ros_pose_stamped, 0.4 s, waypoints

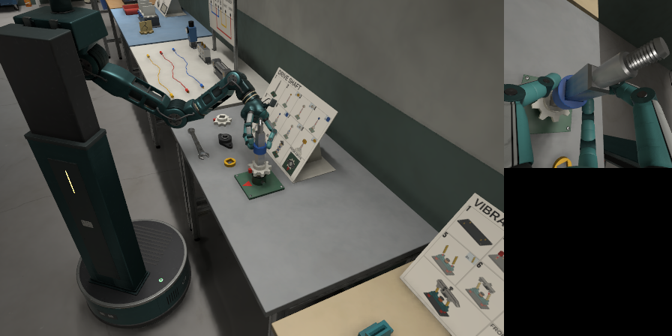R 47 -601 175, -80 -20 -56, -35 92 17, 43, tips 0 -50 152, 24 14 153, -10 6 154. Base. Camera -900 -856 839, 76 21 -62, 27 -96 1
pose: {position: {x: 0.0475, y: -0.6007, z: 0.1748}, orientation: {x: 0.199, y: -0.862, z: 0.010, w: 0.467}}
gripper: {position: 0.0431}
thumb: {thumb_x: 0.0000, thumb_y: -0.0500, thumb_z: 0.1518}
index: {index_x: 0.0238, index_y: 0.0138, index_z: 0.1526}
middle: {middle_x: -0.0104, middle_y: 0.0060, middle_z: 0.1545}
base: {forward: 0.0000, left: 0.0000, turn_left: 0.000}

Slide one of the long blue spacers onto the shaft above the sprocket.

pose: {position: {x: 0.0475, y: -0.6007, z: 0.1308}, orientation: {x: 0.199, y: -0.862, z: 0.011, w: 0.467}}
gripper: {position: 0.0280}
thumb: {thumb_x: 0.0000, thumb_y: -0.0364, thumb_z: 0.1503}
index: {index_x: 0.0240, index_y: 0.0139, index_z: 0.1526}
middle: {middle_x: -0.0005, middle_y: 0.0005, middle_z: 0.1493}
base: {forward: 0.0003, left: 0.0000, turn_left: 0.000}
